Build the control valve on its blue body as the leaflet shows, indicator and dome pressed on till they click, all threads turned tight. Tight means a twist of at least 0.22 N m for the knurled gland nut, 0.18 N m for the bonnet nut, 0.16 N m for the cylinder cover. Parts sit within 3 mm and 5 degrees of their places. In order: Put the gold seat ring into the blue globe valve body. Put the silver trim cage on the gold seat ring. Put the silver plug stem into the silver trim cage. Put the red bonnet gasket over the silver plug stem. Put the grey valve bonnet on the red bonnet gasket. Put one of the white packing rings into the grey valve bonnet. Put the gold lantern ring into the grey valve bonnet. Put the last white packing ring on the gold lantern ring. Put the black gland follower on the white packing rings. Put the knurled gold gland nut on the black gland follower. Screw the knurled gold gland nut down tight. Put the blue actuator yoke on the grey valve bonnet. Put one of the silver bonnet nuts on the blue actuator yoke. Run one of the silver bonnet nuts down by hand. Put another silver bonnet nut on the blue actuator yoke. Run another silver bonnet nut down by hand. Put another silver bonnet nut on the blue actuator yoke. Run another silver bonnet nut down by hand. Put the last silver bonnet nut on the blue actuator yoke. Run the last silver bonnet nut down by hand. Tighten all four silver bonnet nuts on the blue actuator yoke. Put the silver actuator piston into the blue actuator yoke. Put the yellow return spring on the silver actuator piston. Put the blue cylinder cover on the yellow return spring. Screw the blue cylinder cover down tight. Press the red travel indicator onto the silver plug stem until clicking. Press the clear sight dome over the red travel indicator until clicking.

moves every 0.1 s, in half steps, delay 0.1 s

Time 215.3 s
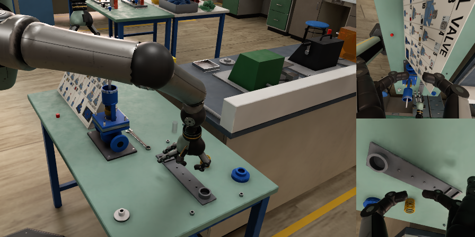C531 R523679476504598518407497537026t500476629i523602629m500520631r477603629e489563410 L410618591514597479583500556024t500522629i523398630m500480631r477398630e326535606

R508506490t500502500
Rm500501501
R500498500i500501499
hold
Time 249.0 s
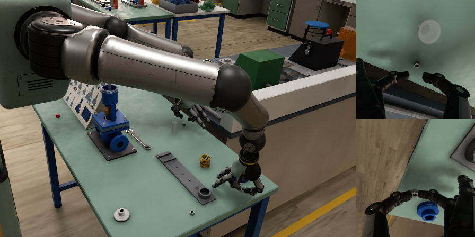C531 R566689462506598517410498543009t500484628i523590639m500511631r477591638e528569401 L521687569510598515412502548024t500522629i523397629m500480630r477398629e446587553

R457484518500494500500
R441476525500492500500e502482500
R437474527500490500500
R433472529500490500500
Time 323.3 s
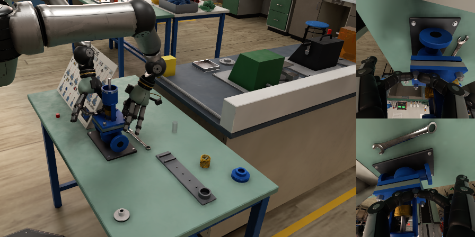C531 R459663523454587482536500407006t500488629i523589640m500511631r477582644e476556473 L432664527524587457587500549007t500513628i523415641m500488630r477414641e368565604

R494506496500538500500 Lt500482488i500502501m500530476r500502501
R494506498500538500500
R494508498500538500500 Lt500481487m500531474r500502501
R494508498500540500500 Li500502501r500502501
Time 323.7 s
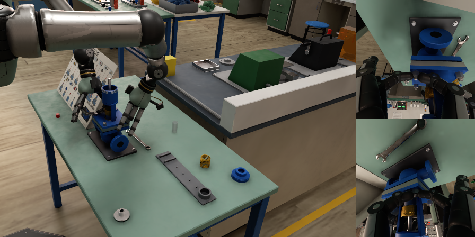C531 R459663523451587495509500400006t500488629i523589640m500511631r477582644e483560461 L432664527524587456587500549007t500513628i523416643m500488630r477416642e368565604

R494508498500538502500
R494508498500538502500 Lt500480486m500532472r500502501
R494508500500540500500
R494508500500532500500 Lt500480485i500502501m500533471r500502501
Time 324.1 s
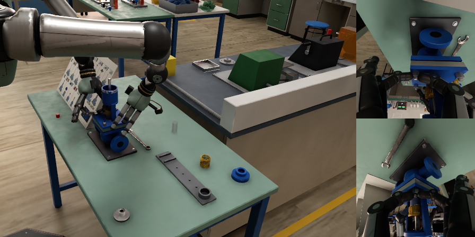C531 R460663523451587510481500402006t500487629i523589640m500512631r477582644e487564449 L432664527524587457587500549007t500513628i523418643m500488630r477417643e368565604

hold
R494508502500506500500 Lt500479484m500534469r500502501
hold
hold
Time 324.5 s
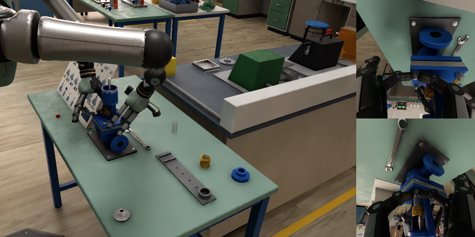C531 R460663523453587517467500406006t500487629i523589640m500512631r477582644e488566443 L432664527524587457587500549007t500513628i523419644m500488630r477419644e368565604

R498500500500500500500 L498500500t500478483i500502501m500535467r500502501
hold
R498500500m500463463
hold
R498498500500500500500 L498498500
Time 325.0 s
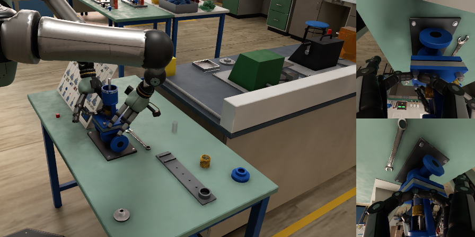C531 R460663523453587517467500405006t500487630i523589640m500511631r477582644e488566442 L432664527524587456587500549007t500513628i523421645m500488630r477421645e367565604

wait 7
Rt500521483m500466469 Lt500480486i500501500m500532472r500501500
Rt500510494m500483490 Lt500491495m500516491
Rt500499500m500499500 Lt500501500i500499500m500501500r500499500
Rm500501500 Li500499500m500499500r500499500
Rt500499500 Lt500501500
Rt500498500m500501500 L498500498t500501500
Rt500497500m500502500 Lt500502500m500499500
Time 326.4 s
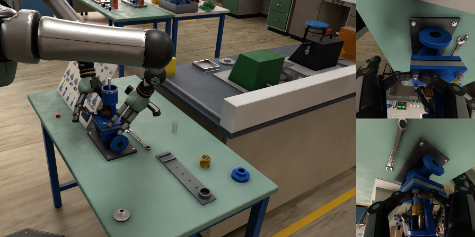C531 R460662523453587517467501405009t500486630i523589640m500513632r477582644e489565442 L432663527524587457587500549010t500515629i523421645m500487631r477421645e367564604

Rt500493500i500503498m500505499r500505497 Lt500506500i500495497m500494500r500495497
Rt500493500i500506495m500508499r500511493 Lt500507500i500487493m500493500r500487492
Rt500495500i500509493m500506499r500515490 Lt500505500i500486492m500495500r500482489
Rm500502499r500515489 Lt500502500i500487491m500499500r500484490
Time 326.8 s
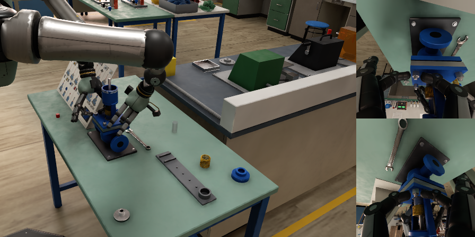C531 R459663523453587517467500405020t500481630i523591638m500518631r477588640e488566442 L432663527524587457587500549020t500520629i523413641m500482631r477414641e367565604

Rt500500499r500511492 Li500493494r500488491
Rr500507494 Li500494495r500493494
Ri500504497m500499500
Ri500504497r500502498 Lr500496496
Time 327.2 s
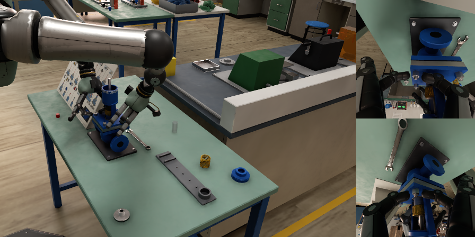C531 R459663523453587517467500405022t500480629i523595635m500519630r477601631e488566442 L432663527524587457587500549021t500521628i523407637m500482631r477401633e367565604

hold
Ri500504496 Li500496497
Ri500504496 Li500495496
Li500496497
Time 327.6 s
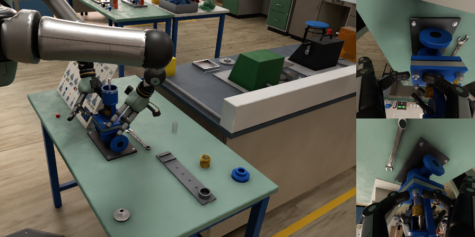C531 R460663523453587517467500405021t500480628i523599633m500519631r477602629e488566442 L432663527524587457587500549021t500521628i523404635m500482631r477401633e367565604

Li500496496
L498498496i500496496
Lr500496496
hold
hold
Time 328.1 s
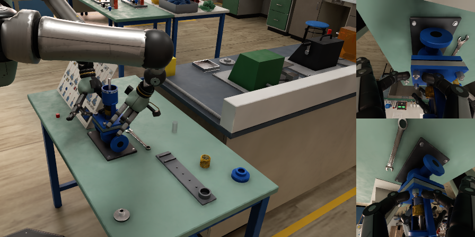C531 R460663523453587517467500405021t500480629i523598633m500519631r477602629e488566442 L432663526524587457587500549021t500521628i523402633m500482631r477402633e367565604

R496504500498470500500 L502502498500470500500t500499501
R494510502498440502500 L504502496500438500500r500496496
R494508506500428502500 L500502500500424498500
R494504502500426500500t500499501 L498502502500424498500e504526494
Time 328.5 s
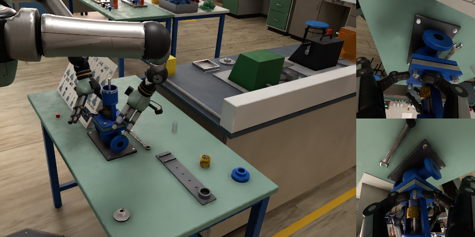C531 R459664523450586502495500400020t500481627i523598633m500519630r477602629e486564452 L433664526536587466569500572020t500520629i523402633m500482631r477402633e365567605

R496502500498428500500 L498502500500426500500r500496496
R498504500498434500500t500498503 L500502498500430500500t500501501
R498504500500444500500 L502502498500440500500r500494494
R496504498500456500500t500497504 L500504498502454500500
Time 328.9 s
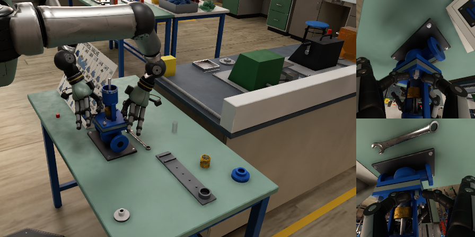C531 R459664523455586477545500411019t500482627i523598633m500519631r477602629e475558475 L434664527549586489522501598020t500519629i523402633m500482631r477402633e369573602

R496504496498470498500e466508542 L500504498502470500500t500502501
R496504494498482498500t500496504 L498504498502480500500r500496496
R494504494498490500500t500496504
Rt500495504
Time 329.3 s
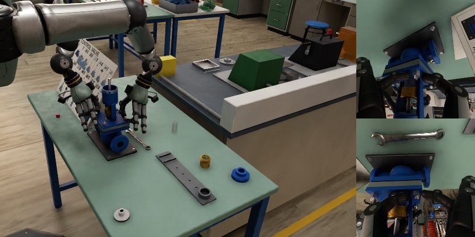C531 R459664523460587469562500421019t500482628i523598633m500519631r477602629e469557483 L434664527551586500500500600019t500519628i523402633m500482630r477401632e378575598

Rt500495504
Lt500502502m500499501
R496506496t500498503m500498500 Lt500500501i500495496m500501500
Rt500503501m500495500 Lt500496501m500505501
hold
Rt500503501m500500499
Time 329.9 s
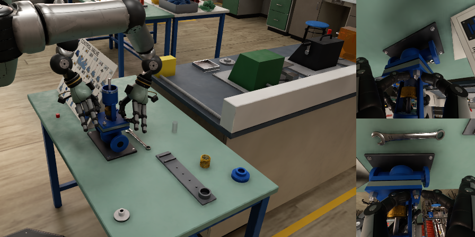C531 R459664523461586469563500422019t500482628i523598633m500518631r477602629e468557484 L434664527551586500500500600018t500519628i523400632m500483630r477402633e379575597

Rt500503501 Lt500497500m500505500
Lt500497500m500505500
Rt500502501m500499499 Lt500502500m500501500r500496496
Rt500502501 Lt500493495i500501500m500515491r500498498
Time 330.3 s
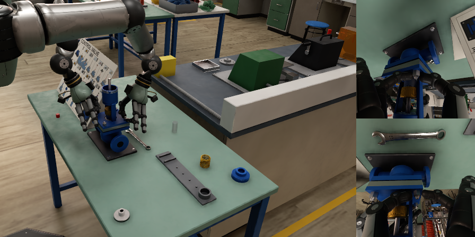C531 R459664523461586468563500422017t500485628i523598633m500520631r477602629e468557484 L434664527551586500500500600010t500515628i523399630m500488631r477402633e379575597

Lt500484489i500503503m500527479r500501500
Rt500502501 Lt500477483i500506505m500533468r500503503
Lt500478484i500507505m500532470r500504503
Lt500477484i500507505m500534469r500504503
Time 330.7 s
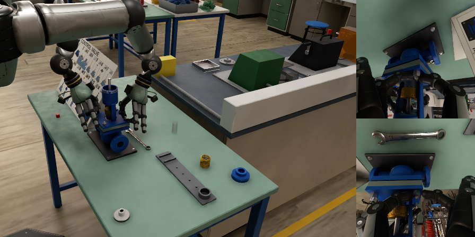C531 R459664523461586468563500422015t500487628i523598633m500520631r477602629e468557484 L434664527550586500500500600007t500514627i523403634m500489629r477406636e379576597

Rt500502501 Li500507505r500504503
Li500507504m500535468r500505503
Rt500497501 Lt500478483i500507504r500503502
Rt500506496i500503498m500483491r500497502
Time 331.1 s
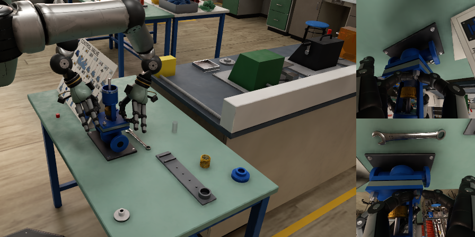C531 R459664523461586468563500422014t500488628i523598633m500520631r477602629e468557484 L434664527550586500500500600007t500514628i523410639m500489630r477410639e379575597

Rt500515490i500499500m500470479r500494505 Li500506503m500535467r500503502
Rt500521484i500496503m500464468r500494505
Ri500494505m500464469r500494505 Li500505503r500502501
Ri500494505r500494505 Li500504502
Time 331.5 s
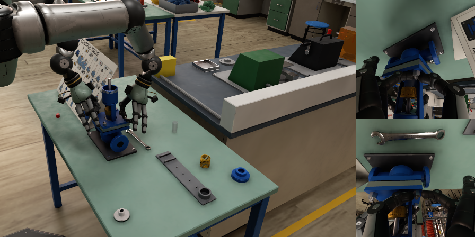C531 R459664523461586468563500422013t500488627i523596634m500518630r477597634e468557484 L434664527550586500500500600007t500514628i523418643m500489630r477413641e378575597

Rt500521485i500493505r500493505
Rr500493504 Lr500502501
Rr500493504
Rt500521484i500496502r500493504 L500502498502502500500
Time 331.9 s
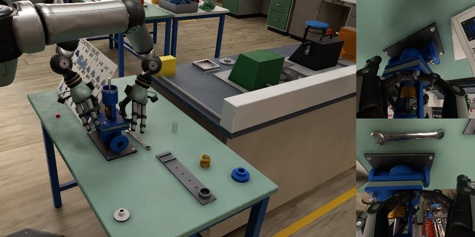C531 R459664523461586468563500422013t500488627i523589640m500519631r477589639e467557485 L434664527550586500500500600007t500514628i523422645m500489630r477414642e378575597

Ri500496503r500493504 L498504498502516502500i500501500r500503501e483494511
Ri500495503m500463468r500493504 L498504498500530502500
Rr500493503 L498504498500536500500
Ri500501499 L498504498502536500500m500535466r500504502e467490516
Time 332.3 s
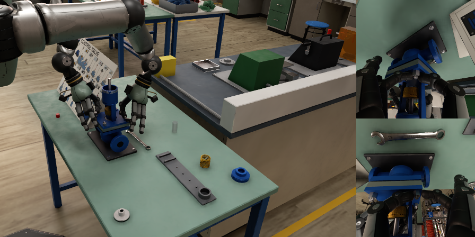C531 R459664523461586468563500422013t500488627i523585642m500519631r477582643e467557485 L434664527550586492514501599007t500514628i523423645m500489631r477418643e374574600

Ri500500499 L498504498502528500500
Ri500499500 L498504498502520500500
L494506500502516500500
Ri500495502 L486510501502514502500t500480487m500527475r500502500
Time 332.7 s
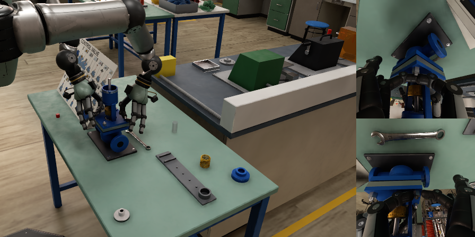C531 R459664523461586468563500422013t500488627i523584642m500518631r477577645e467557485 L436663526549586484531500595000t500508625i523423645m500499626r477421645e369572602

L486510501502514502500r500501500
L486510501502516502500m500528474
Ri500497501 L486512501500522502500t500479485m500530472
L486512501500532502500
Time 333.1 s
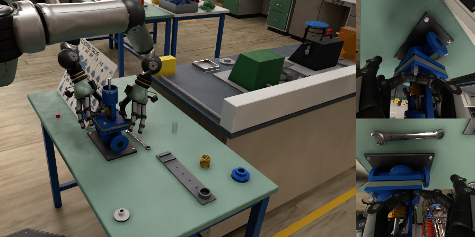C531 R459664523461586468563500422013t500488627i523579644m500518631r477577645e467557485 L435663526547586479541500591000t500508626i523423645m500498627r477423645e368571603

L486514501502538502500e490490506
L486514501502538502500m500530472e496488504
L486514501502538502500t500480486i500499500m500529474
L486514501500534502500t500480485m500529473r500499500
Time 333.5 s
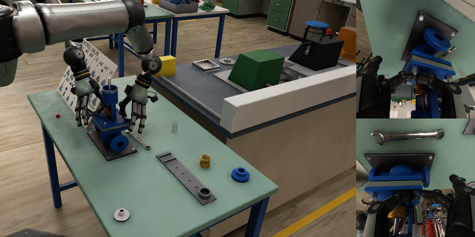C531 R459664523461586468563500422013t500488627i523578645m500518631r477577645e467557485 L435662526541586469561500580000t500508626i523423645m500498627r477422645e366568605

L488514501500522502500t500479485m500530472
Lt500479484m500530471
hold
Lr500501500
